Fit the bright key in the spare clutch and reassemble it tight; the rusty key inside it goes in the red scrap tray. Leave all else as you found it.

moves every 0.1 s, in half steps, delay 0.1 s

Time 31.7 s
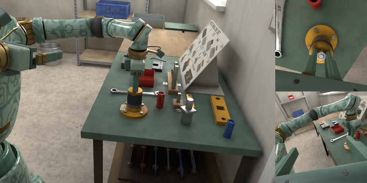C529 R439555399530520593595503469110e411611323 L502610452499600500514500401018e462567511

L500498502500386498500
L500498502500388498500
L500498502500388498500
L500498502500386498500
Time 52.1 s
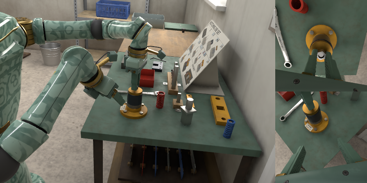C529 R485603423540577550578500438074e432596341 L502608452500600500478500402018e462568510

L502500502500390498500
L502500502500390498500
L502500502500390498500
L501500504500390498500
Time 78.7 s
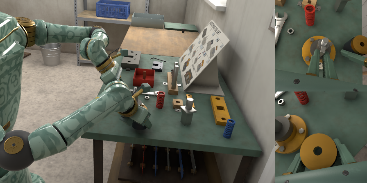C529 R512630428540577550578500438058e435602356 L497616452563577494492499400009e455581527

L498512500
L498512500
L498508500
L498502502500500500515
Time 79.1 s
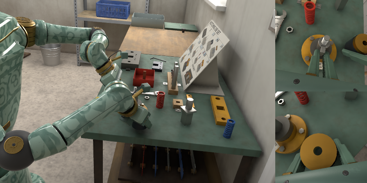C529 R512630429540577550578500438058e435602356 L497618452563577494492499400009e455583527

hold
hold
hold
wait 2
L487468504500500498500
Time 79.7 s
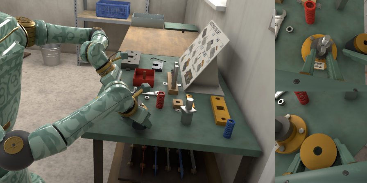C529 R512630428540577550578500438058e435602356 L497619452563577494492499400024e455583527

R498488500 L478440510502496500500
R496464499 L482442533502478511500
R496436499 L492464555500460524503
R498416498 L502484567496450532500
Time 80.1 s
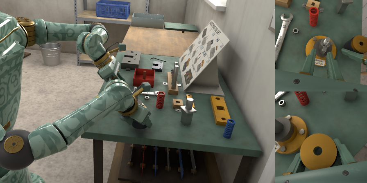C529 R512626428540577550578500438058e436598355 L494610457560580501502500400025e455574528

R498404500 L510492569494446533503
R496402511 L519498562490444531500
R492406525 L529502556489444530503
R487430551 L539506543485446530500
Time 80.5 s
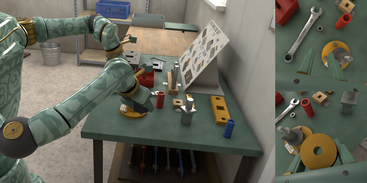C529 R511607430540577550578500438058e439587356 L498609471535592515540499409033e454567530

R483452572 L547508531481446527500
R479476586 L551512519479446525500
R479490586 L553516511478448520500
R480510576 L548530506479452517500
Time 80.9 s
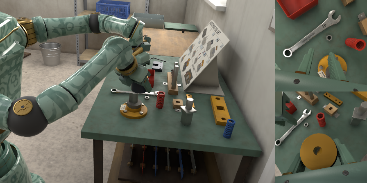C529 R509600443540577550578500438058e441582365 L507611476512599512570500428033e456566526

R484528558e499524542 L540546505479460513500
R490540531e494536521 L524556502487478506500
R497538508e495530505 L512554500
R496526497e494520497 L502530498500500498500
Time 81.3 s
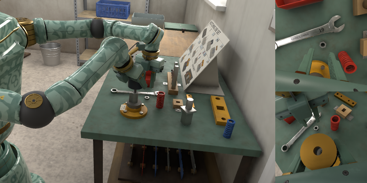C529 R506606456540577550578500438058e441586374 L516620477499600500587501450033e459572521

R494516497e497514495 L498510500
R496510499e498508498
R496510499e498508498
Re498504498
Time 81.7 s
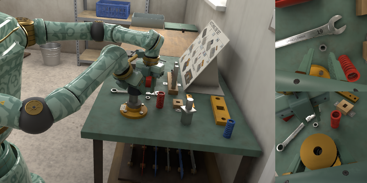C529 R506612456540577550578500438058e440590374 L516624477500600500587500451033e459574521

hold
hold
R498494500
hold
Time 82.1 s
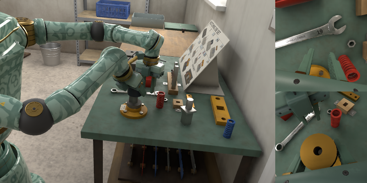C529 R506613456540577550578500438058e440590374 L516624477500600500587500450033e459574521

L498496500500498500500
R496504499 L513496498500480500500
R496516499 L533496496500456498500
R496526497 L546498494500442498500
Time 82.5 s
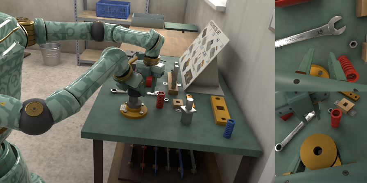C529 R506613456540577550578500438058e440591374 L518624477499600500590500455033e459574520

R496526497 L548496494500438498500
R496524499 L546494494500436498500
R496522499 L546494494500436498500
R496514499 L540496493500448498500
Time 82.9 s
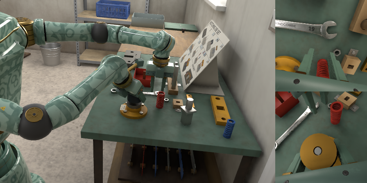C529 R506620456540577550578500438058e439595374 L528624476500600500600500498033e463572508

L532496493500460498500
L525496496500466498500
L516496499500476498500e500494411
L507496497500488498500e498496445
